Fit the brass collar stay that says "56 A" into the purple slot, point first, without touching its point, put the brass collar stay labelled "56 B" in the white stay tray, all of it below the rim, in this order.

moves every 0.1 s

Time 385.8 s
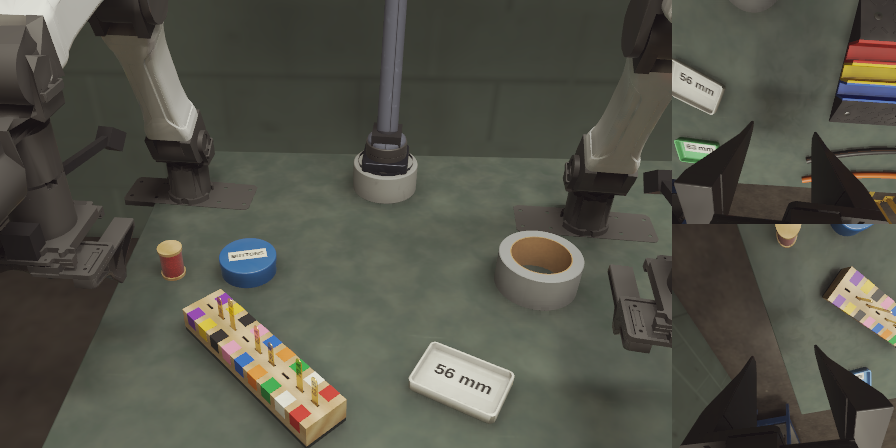C536 R432618388502600503599499487075 L578619369499600501599501488075

R500500500500500500490
R509501497498504502500
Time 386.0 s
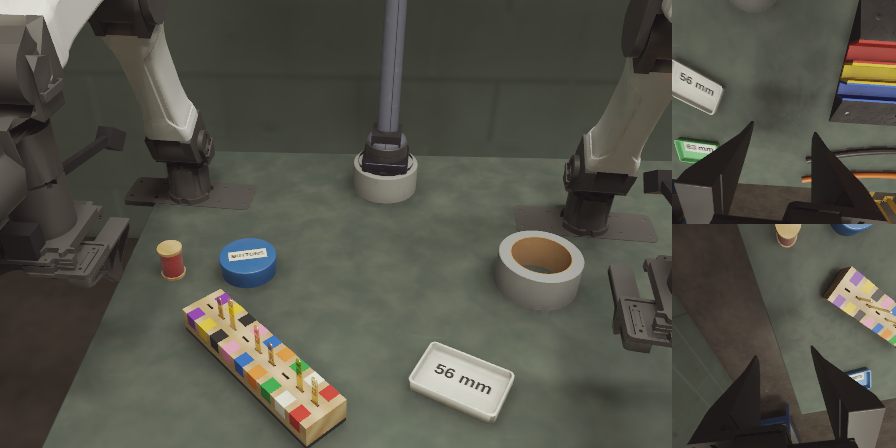C536 R432618388502600503599499487065 L578619369499600501599501488075

R524502492494511505489
R536503490491516507500
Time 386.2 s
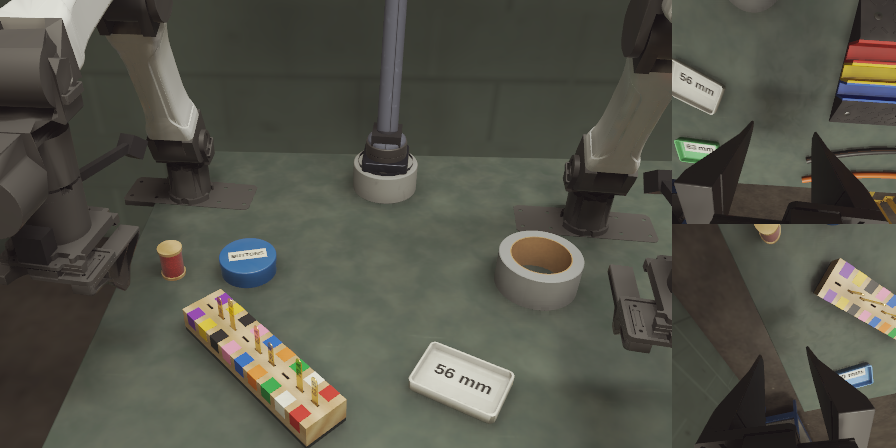C536 R438619386498600499598502478055 L578619369499600501599501488075

R540501489490517507491
R540502489491517507500
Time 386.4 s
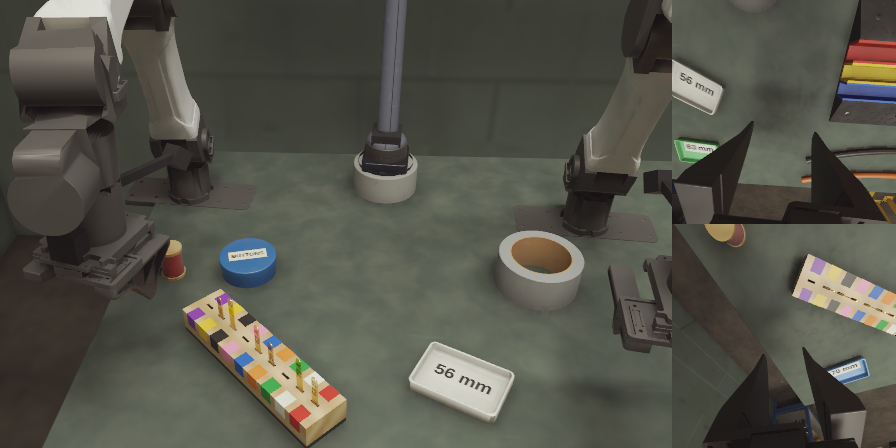C536 R446620384494600494594504467046 L578619369499600501599501488075

R540506488492517507490
R540505487492517507500
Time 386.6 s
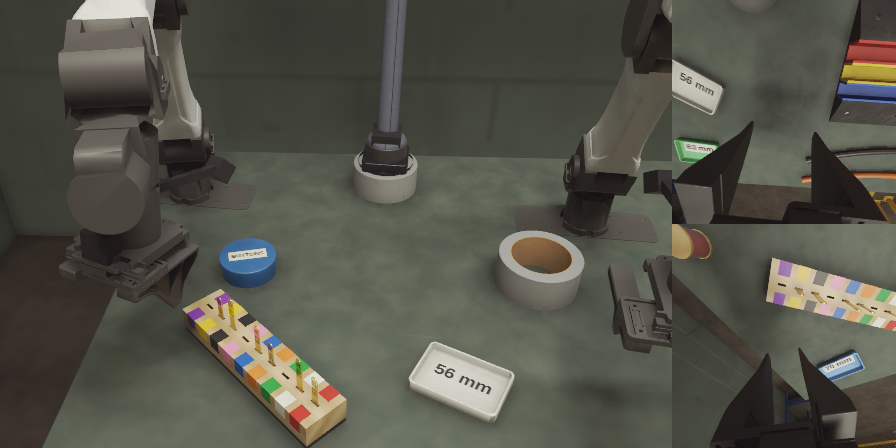C536 R454621382489599490590506456036 L578619369499600501599501488075

R540502484490518507491
R540502483490518507500
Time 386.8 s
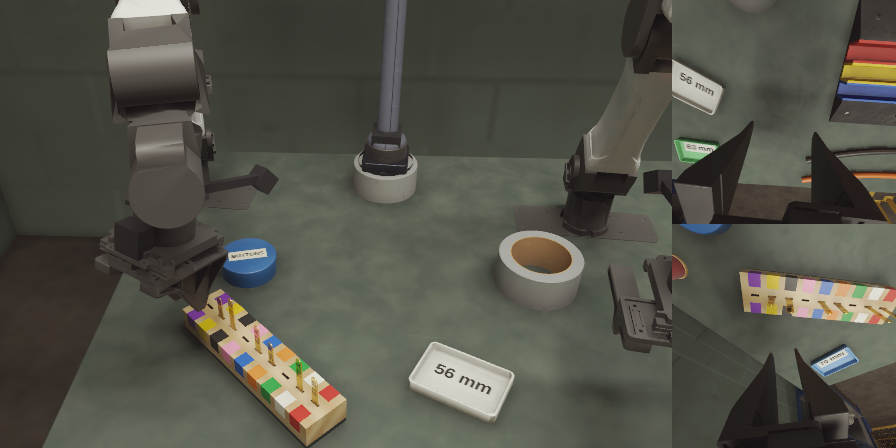C536 R461621380483597486583507445027 L578619369499600501599501488075

R540505485492517507493
R537506488493516507500
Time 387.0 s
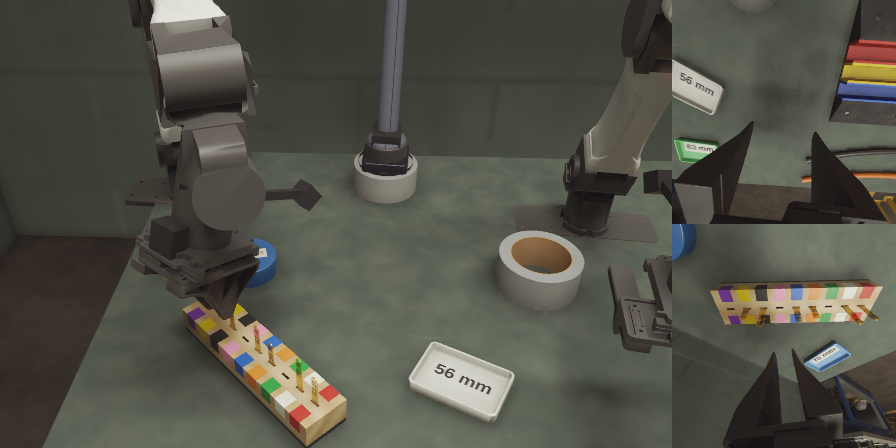C536 R469622377477596483576506435020 L578619369499600501599501488075

R532504491494514506497
R525502493495511505500
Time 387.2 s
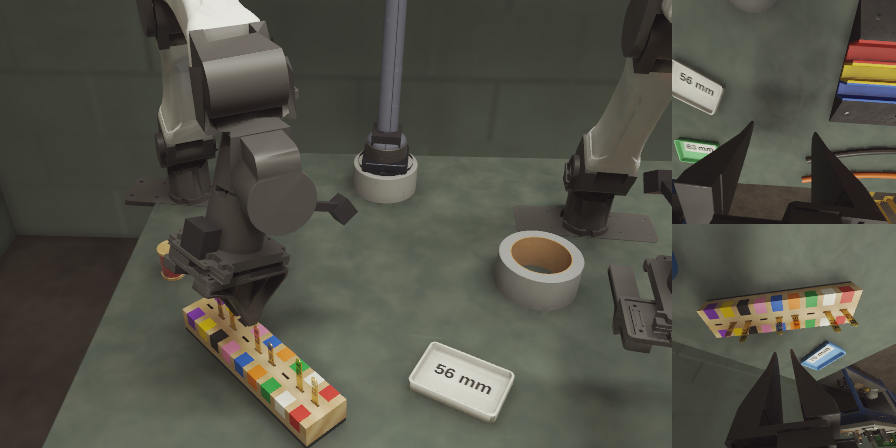C536 R475622375473594481570506428017 L578619369499600501599501488075

R518502494496508504500
R511503496
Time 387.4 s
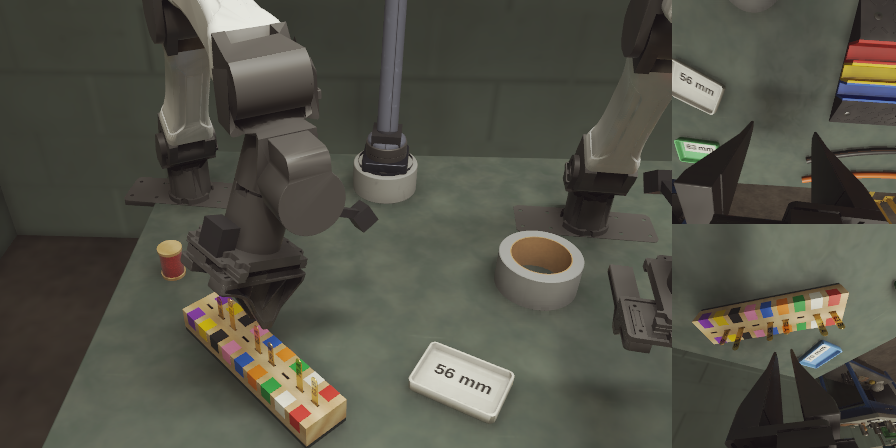C536 R478622374470593479566505425017 L578619369499600501599501488075

R505503498500502502500
hold
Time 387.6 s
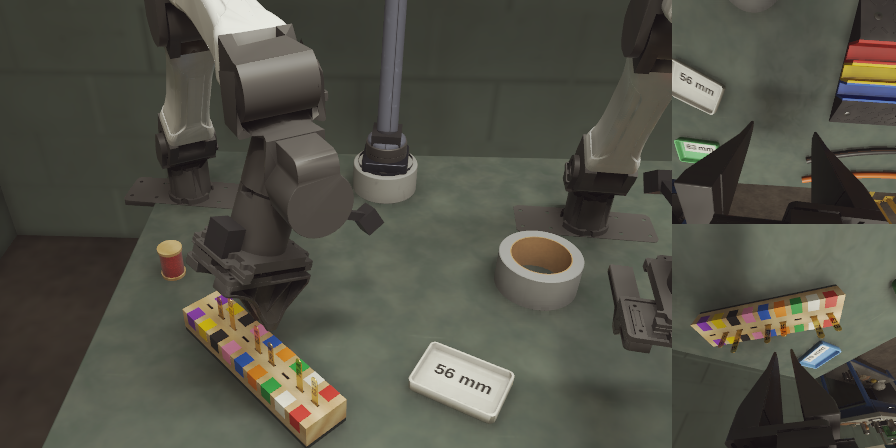C536 R479622374470593480565505425017 L578619369499600501599501488075

hold
hold
R502507499498500501500
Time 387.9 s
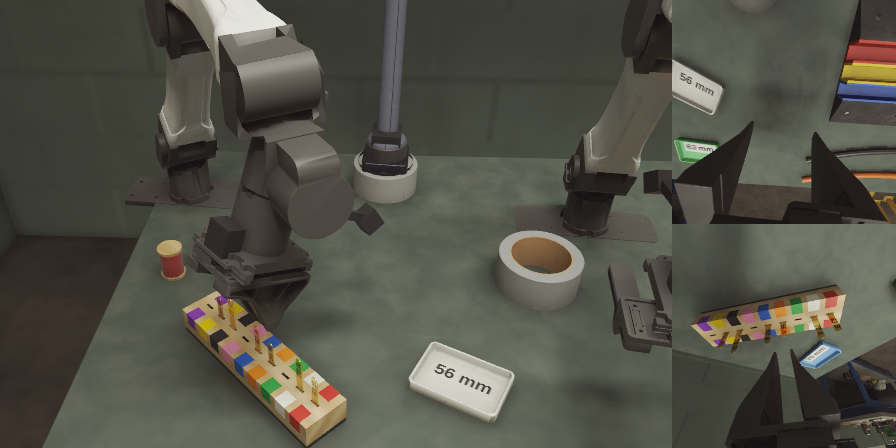C536 R479622374470593480565505425017 L578619369499600501599501488075

R503511499496500500500
R502513501
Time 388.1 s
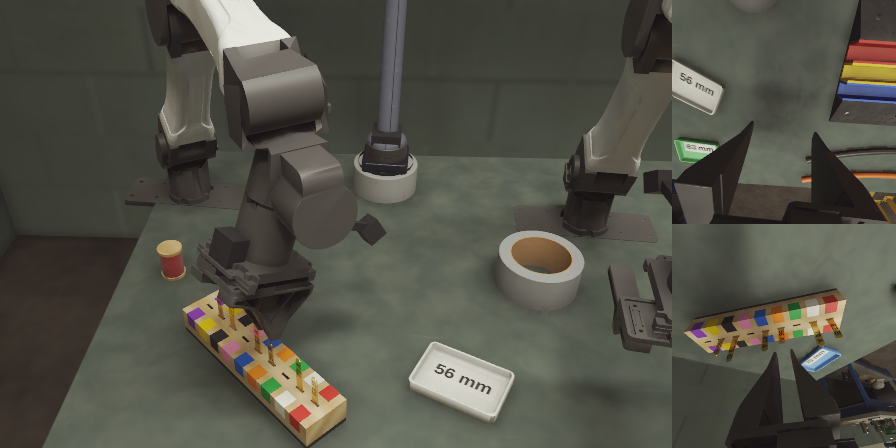C536 R480626374470593478566504425017 L578619369499600501599501488075

R500506501497501500500
R500499499
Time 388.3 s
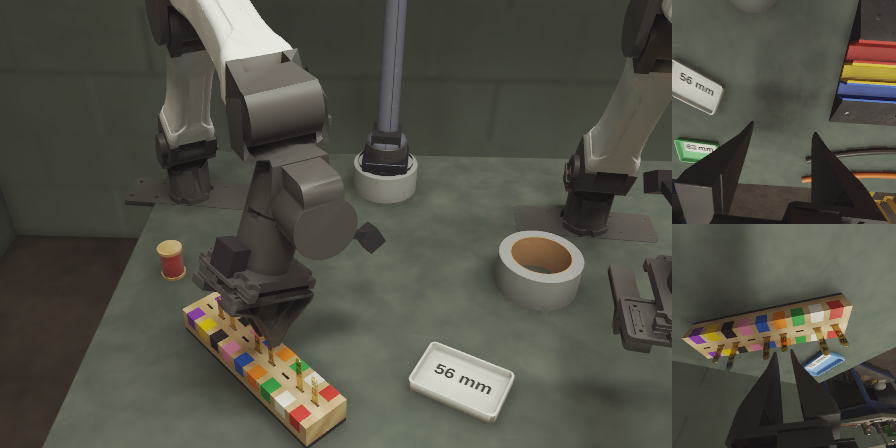C536 R480628374470593478565504424017 L578619369499600501599501488075

hold
hold
R503499500498500499500
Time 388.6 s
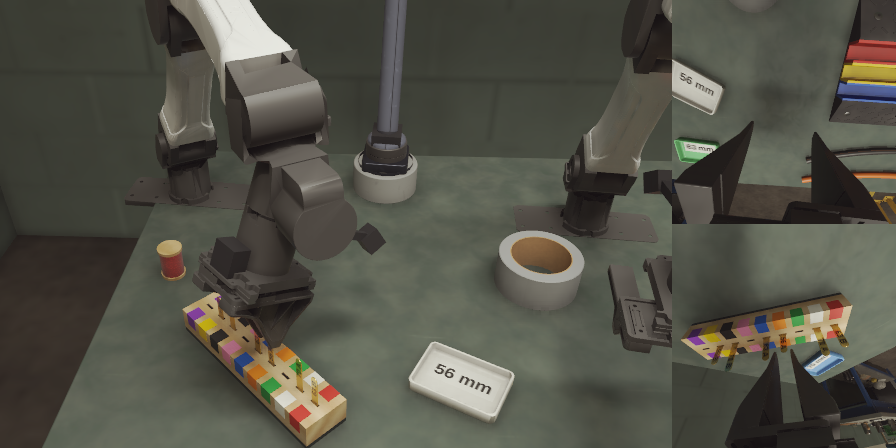C536 R480629374470593478565503424017 L578619369499600501599501488075

R504503501498500498500
R504504501498499497500
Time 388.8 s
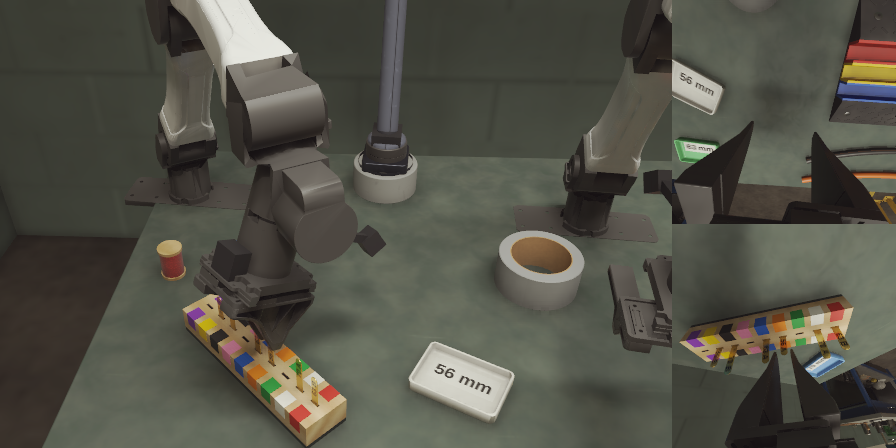C536 R480630374470593478565503424017 L578619369499600501599501488075

R504503500498498498500
R504502500
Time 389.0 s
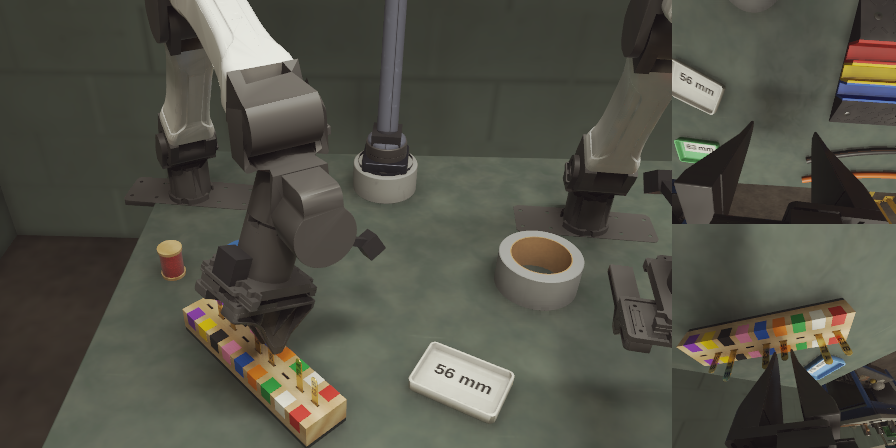C536 R480632375471593478566503425017 L578619369499600501599501488075

hold
R502498500
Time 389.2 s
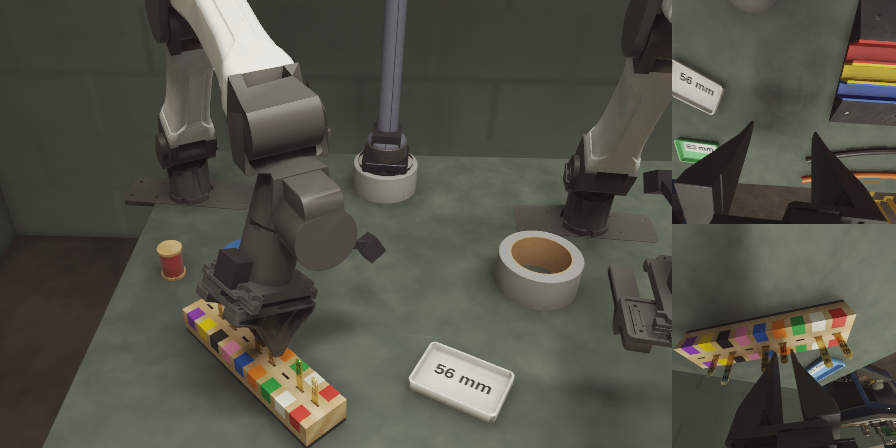C536 R480632374471593477566502425017 L578619369499600501599501488075

hold
R503497501499499498495
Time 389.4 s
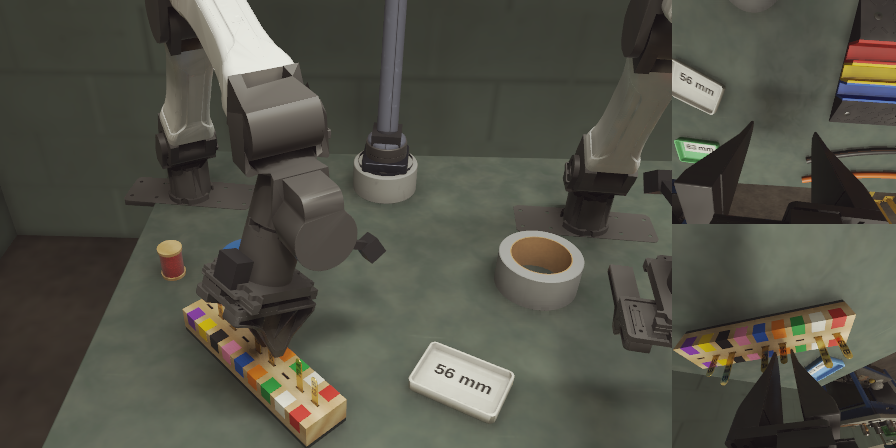C536 R480632374471593477566502425017 L578619369499600501599501488075

hold
R503497501499499499497
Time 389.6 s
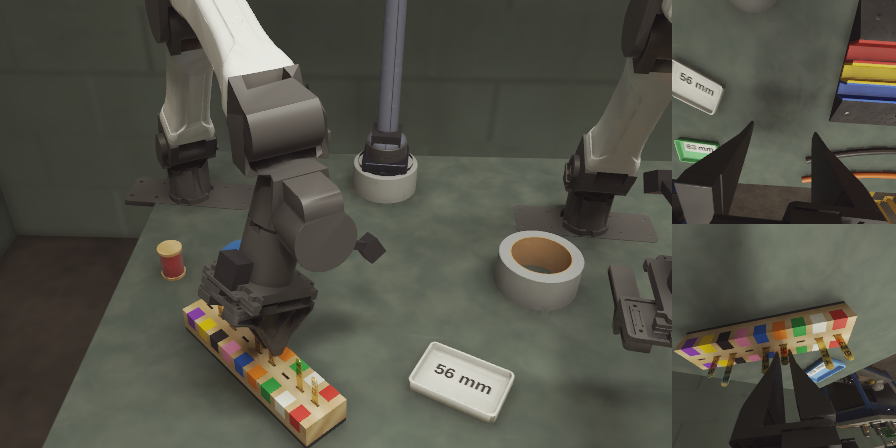C536 R480633375472593478566502425009 L578619369499600501599501488075

hold
R502495499498499499497
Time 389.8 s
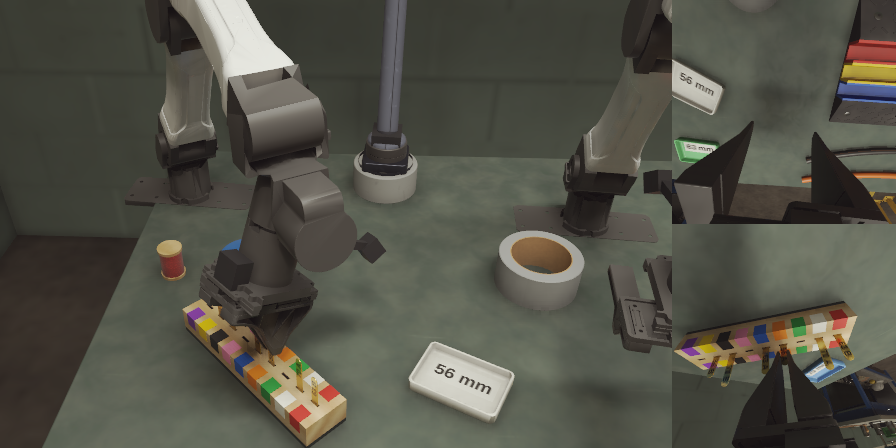C536 R480633375471593478566502425008 L578619369499600501599501488075

hold
R502496500
R502496500
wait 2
R501491500499500500500
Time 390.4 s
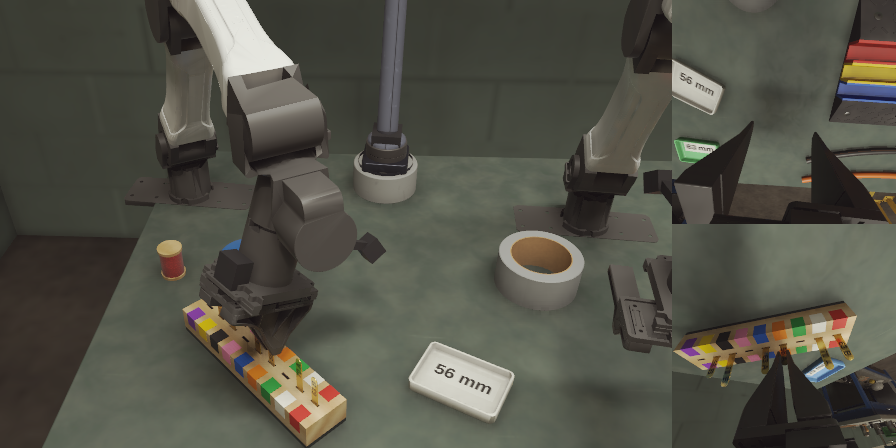C536 R480633375472593478566502425008 L578619369499600501599501488075

R499485500500501502500
R500477499
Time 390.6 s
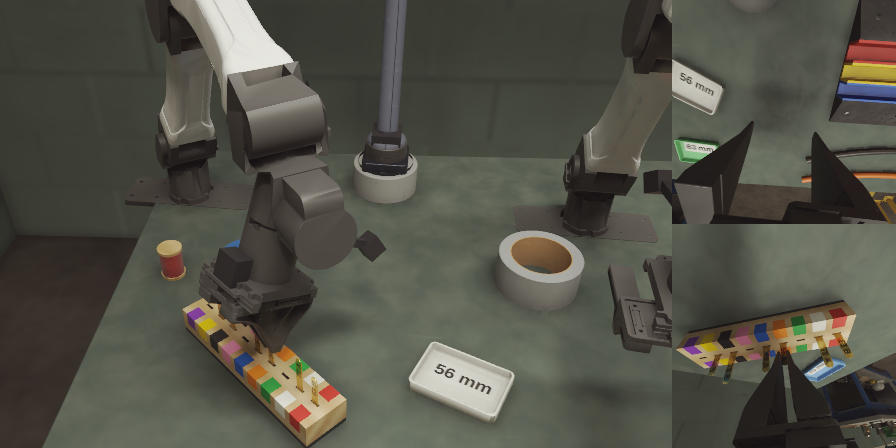C536 R480631375471593478565503424008 L578619369499600501599501488075

R501474500
R504474505499500501500
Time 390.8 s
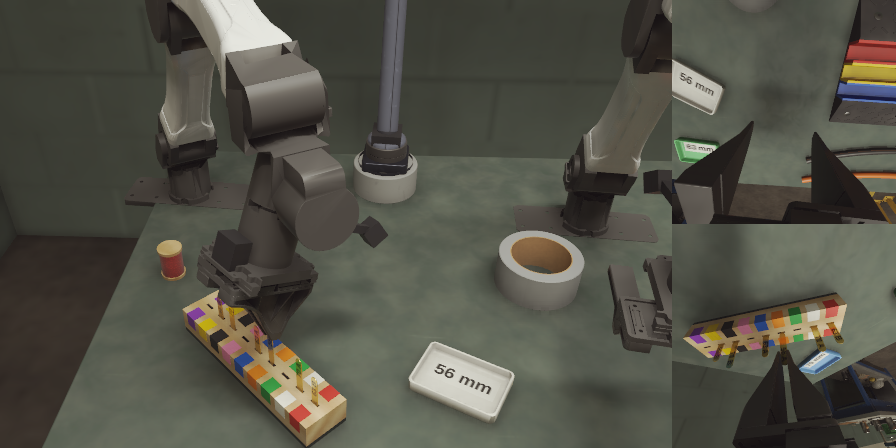C536 R481626375471593478565502424008 L578619369499600501599501488075

R504475512498500500500
R493482523
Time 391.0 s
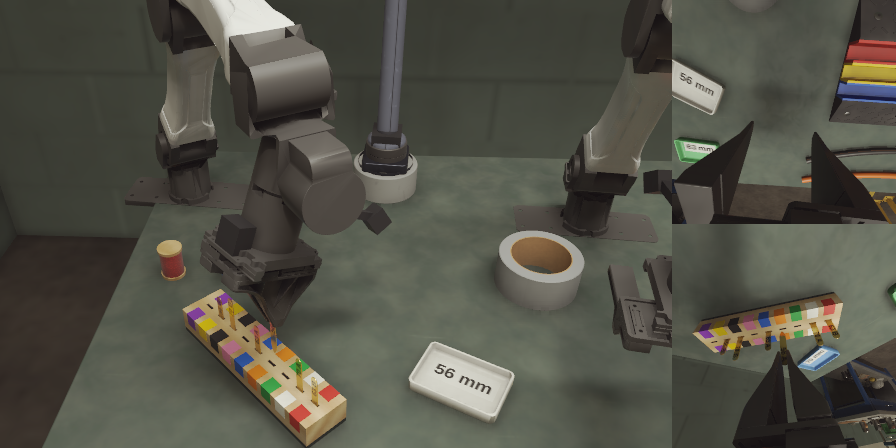C536 R481623377470593478566503425008 L578619369499600501599501488075

R478489533
R470495542499500499500
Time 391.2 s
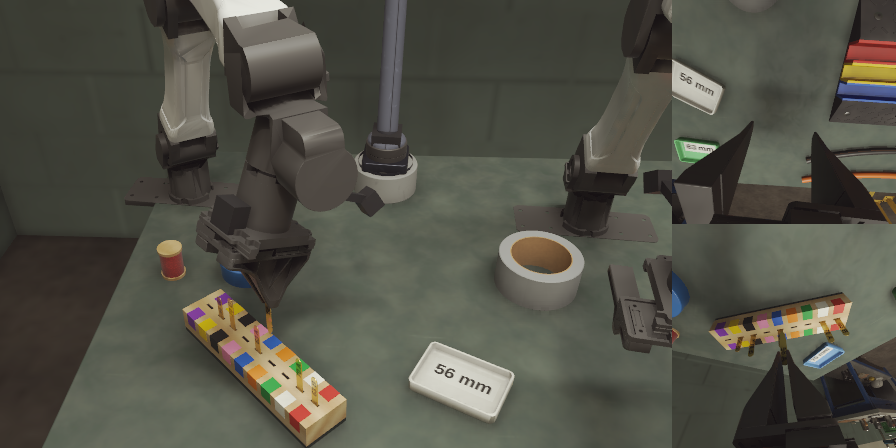C536 R478621383471593478566502424008 L578619369499600501599501488075

R467497540499500498500
R465500535
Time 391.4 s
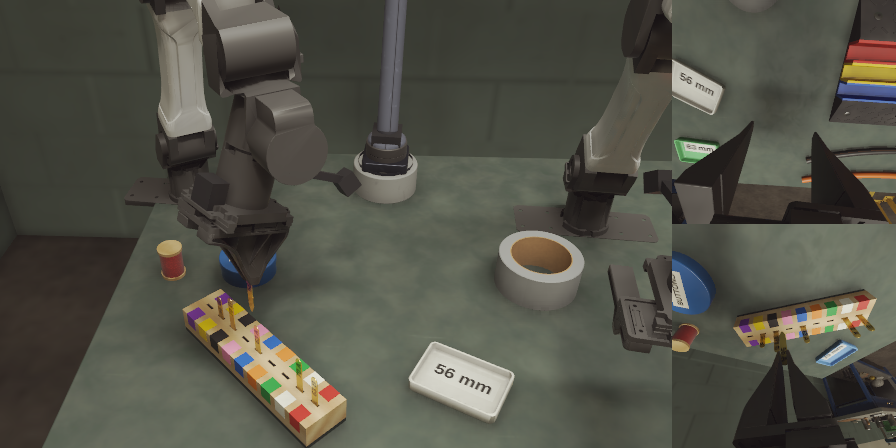C536 R472621390472593477566501425008 L578619369499600501599501488075

R466503528500500499500
R475509515502500500500
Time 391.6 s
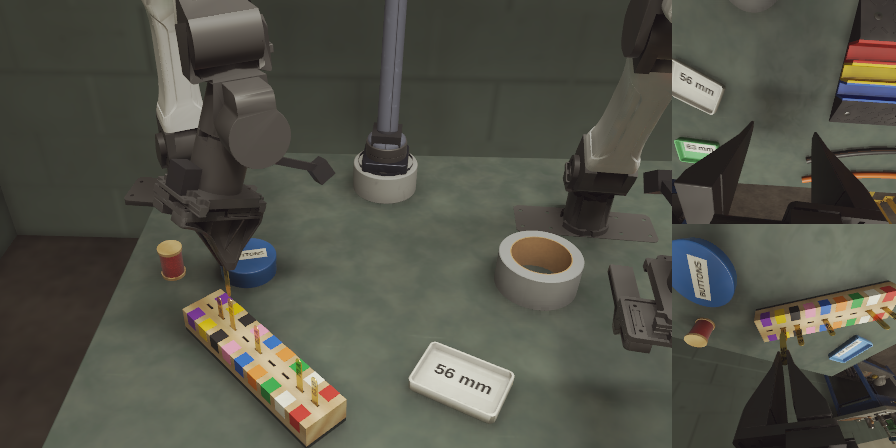C536 R464621396472593477565501424008 L578619369499600501599501488075

R485513504
R492512499502499499500
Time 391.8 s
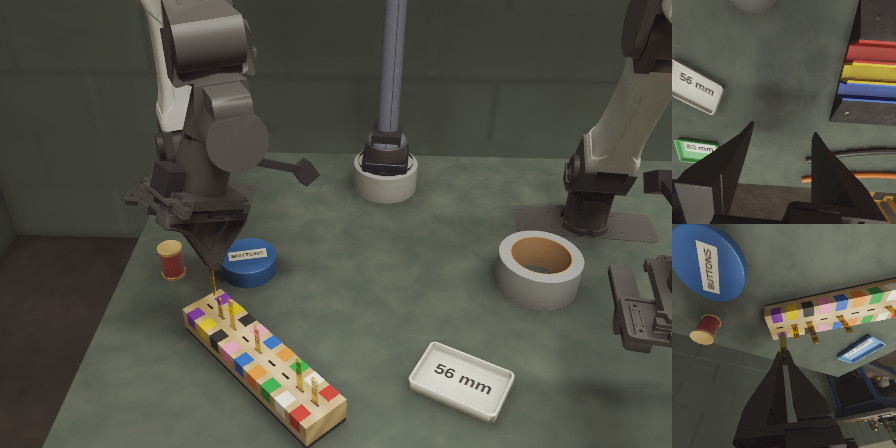C536 R461623397471593478565503424008 L578619369499600501599501488075

R495508499
hold
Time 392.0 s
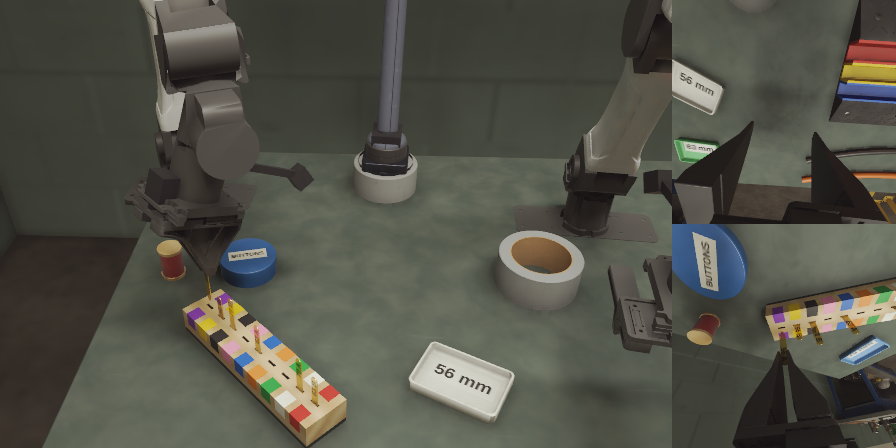C536 R460624397471593479566503425008 L578619369499600501599501488075

hold
R500504500
R500503500500500500500
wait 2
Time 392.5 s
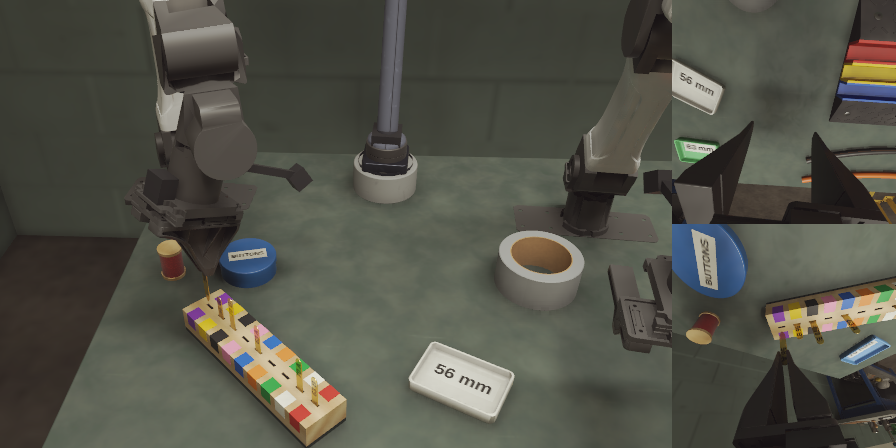C536 R460624397471593479566503425008 L578619369499600501599501488075

R500507500501502500500
R500511500502503500500
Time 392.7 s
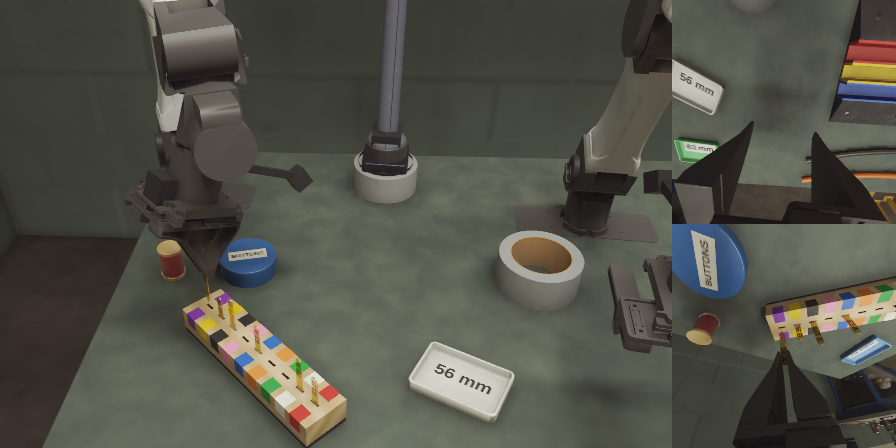C536 R460625397471593480565504424008 L578619369499600501599501488075

R500514500504502501500
R500515501505501501500
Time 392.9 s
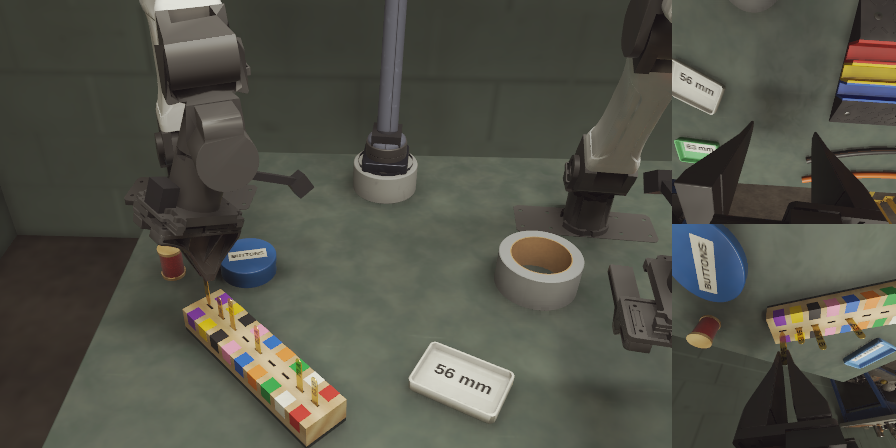C536 R460627397470594482564506424008 L578619369499600501599501488075

hold
hold
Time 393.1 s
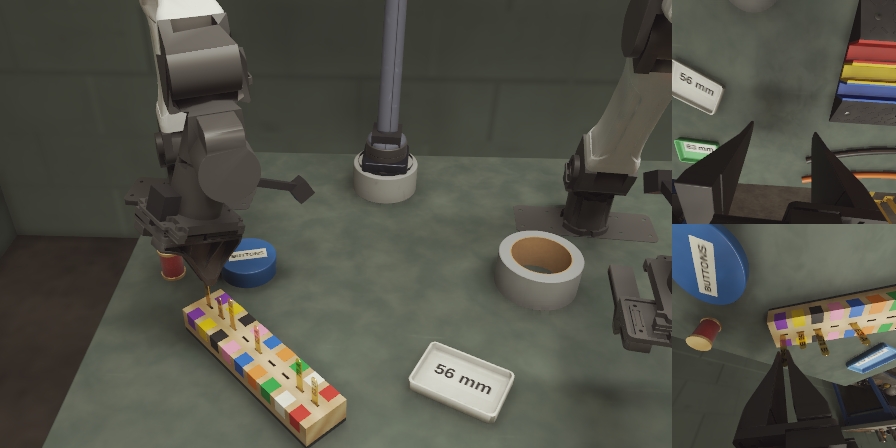C536 R460628397469594484564508424008 L578619369499600501599501488075

hold
R501504499496500500500
R501504499493499500500
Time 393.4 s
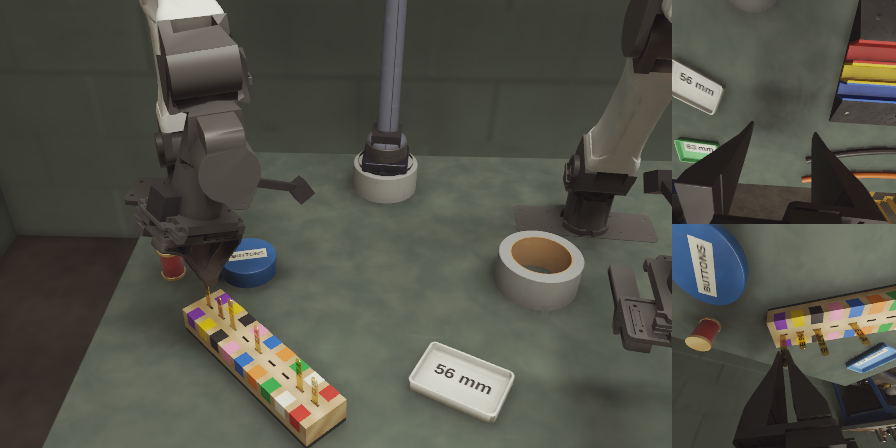C536 R460629397470594482564506424008 L578619369499600501599501488075

R499508500
R500512501498500501500
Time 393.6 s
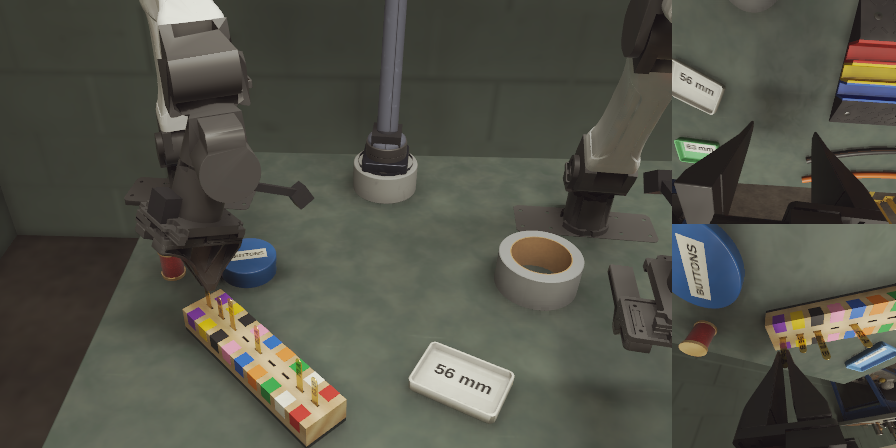C536 R460630397470593479565504424008 L578619369499600501599501488075

R500513501
R499512501
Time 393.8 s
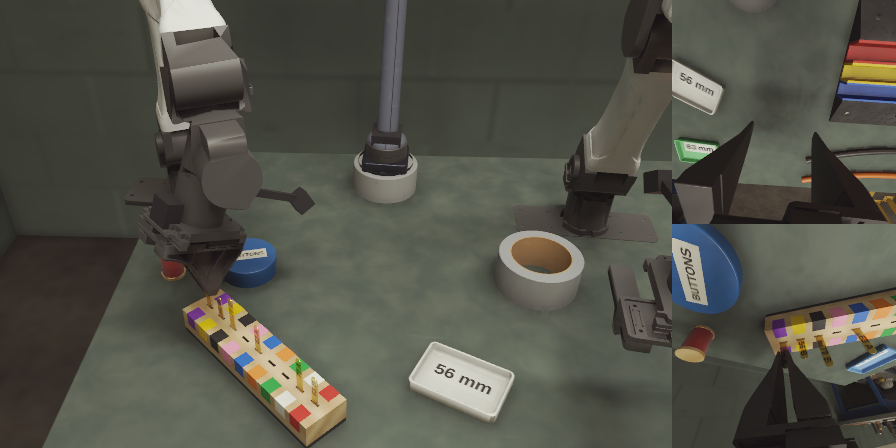C536 R460632397470593479565503424008 L578619369499600501599501488075

R499510501
hold
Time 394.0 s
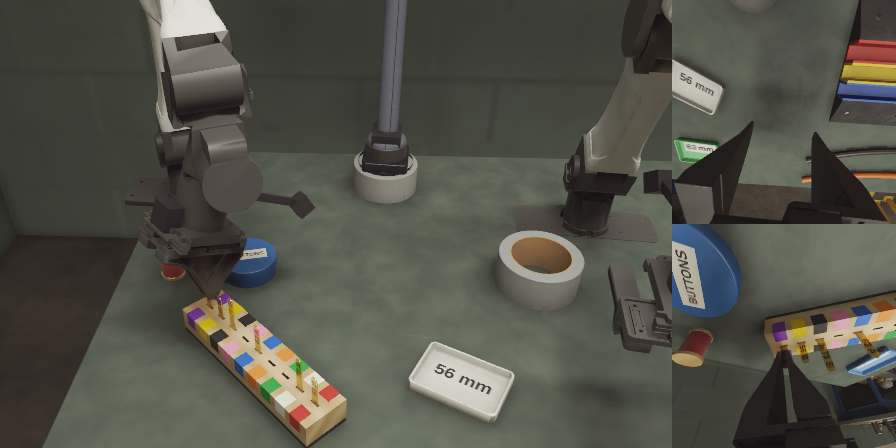C536 R460634397470593478565503424008 L578619369499600501599501488075

hold
R498504501500500501509
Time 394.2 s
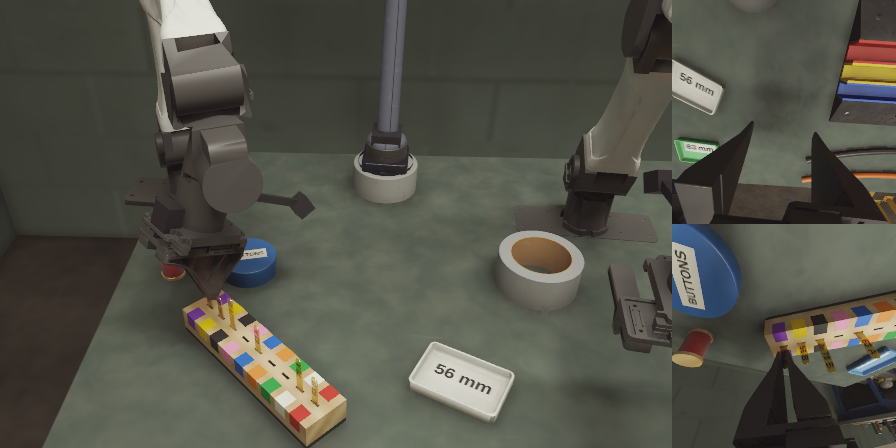C536 R460634397470593478565503424008 L578619369499600501599501488075

hold
R499504500
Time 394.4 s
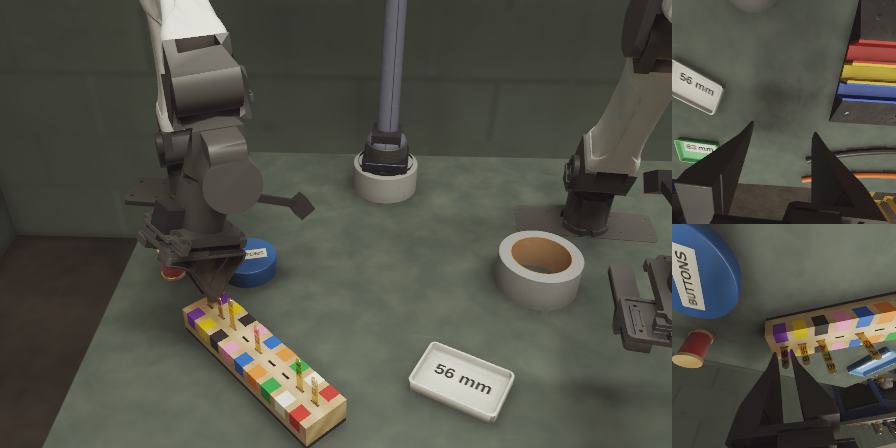C536 R460634397470593479565503424017 L578619369499600501599501488075

hold
R500500500
R500483499499500501500
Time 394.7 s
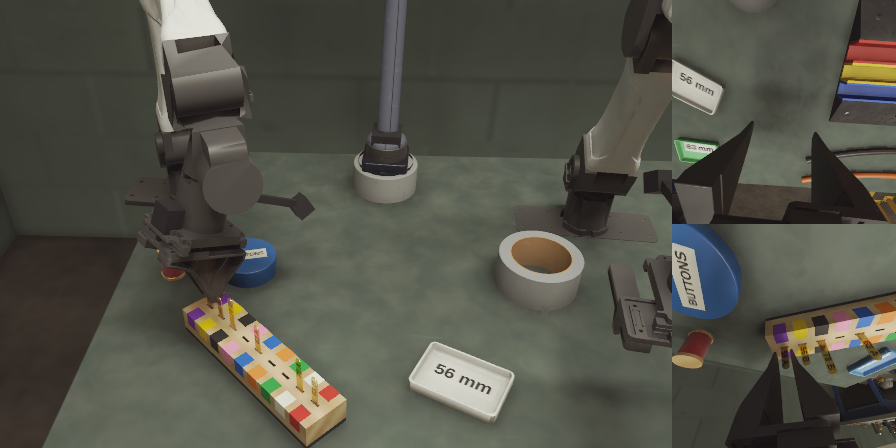C536 R460634397470593479565503424017 L578619369499600501599501488075

R500467498498499500500
R501463496497494498500
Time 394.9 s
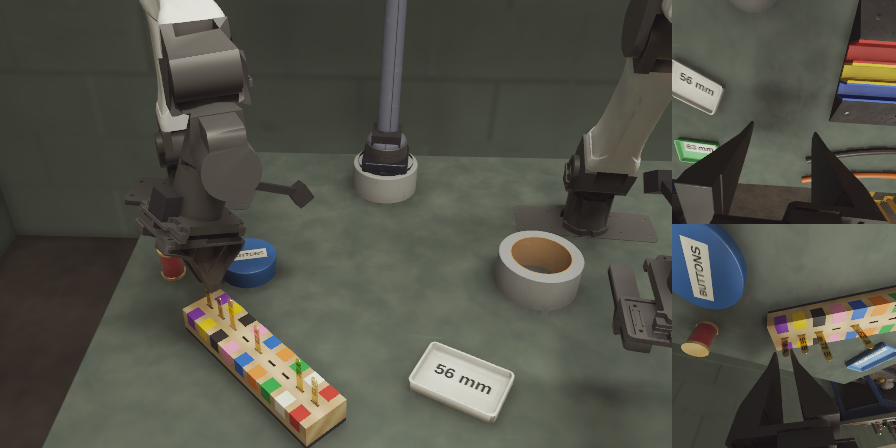C536 R460628397470593479565504424017 L578619369499600501599501488075

R501471496497488497500
R502484498498483498500
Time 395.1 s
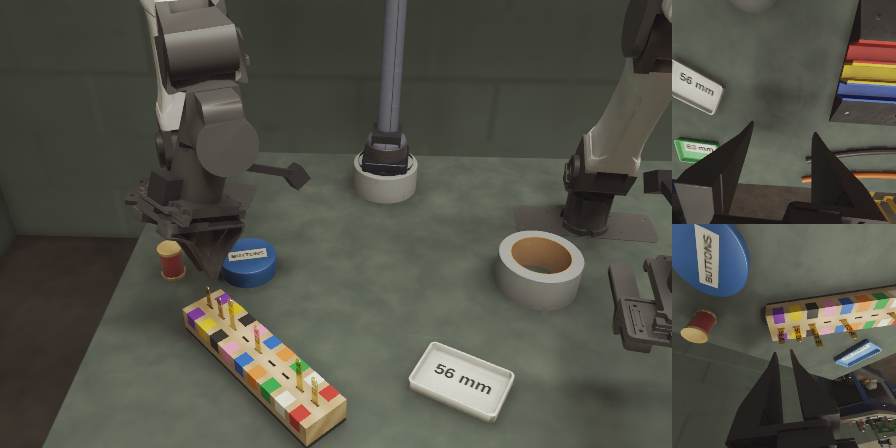C536 R460624397474593475572502431017 L578619369499600501599501488075

R501493497499482498500
R502496496499481498500
